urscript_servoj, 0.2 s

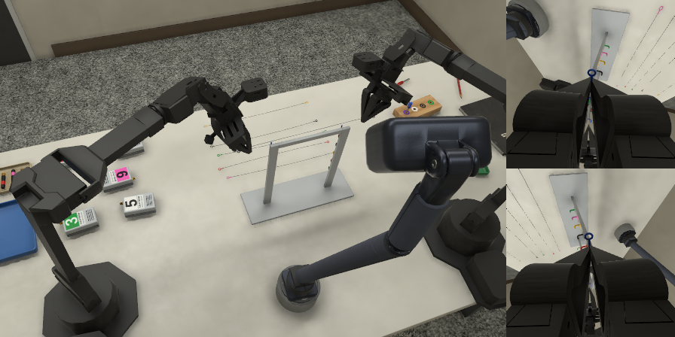R joints 28 -5 97 34 92 -69, 294 -220 252, -31 47 -83, -95 -18 26, 0. L joints 52 3 88 28 71 -34, 259 69 243, -16 -51 -84, 97 9 -24, 0. Camera -338 228 1005, 57 -16 -80, -22 -97 4
servoj([0.4810, -0.0797, 1.6861, 0.5922, 1.5999, -1.2037]) # right
rq_move(255) # right
servoj([0.9081, 0.0583, 1.5409, 0.4869, 1.2399, -0.6012]) # left
rq_move(255) # left

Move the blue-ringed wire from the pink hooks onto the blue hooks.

servoj([0.4884, -0.0970, 1.7237, 0.5926, 1.5791, -1.2068]) # right
servoj([0.9238, 0.0458, 1.5753, 0.4853, 1.2123, -0.5975]) # left
